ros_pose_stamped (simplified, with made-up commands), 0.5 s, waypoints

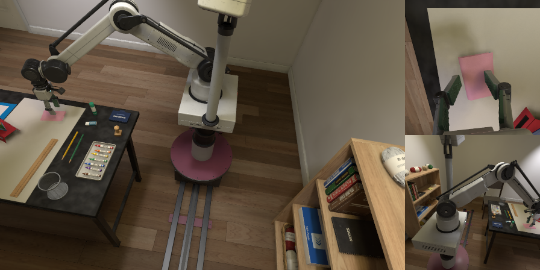R 796 242 47, 0 0 -100, -15 99 0, 45. Base. Camera -8 1027 1020, 1 -62 -79, -99 -13 9
pose: {position: {x: 0.7957, y: 0.2418, z: 0.0466}, orientation: {x: -0.074, y: 0.997, z: 0.001, w: 0.000}}
gripper: {position: 0.0455}
base: {forward: 0.0000, left: 0.0000, turn_left: 0.000}

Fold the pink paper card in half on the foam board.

pose: {position: {x: 0.7948, y: 0.2494, z: 0.0431}, orientation: {x: -0.073, y: 0.997, z: 0.001, w: 0.001}}
gripper: {position: 0.0955}
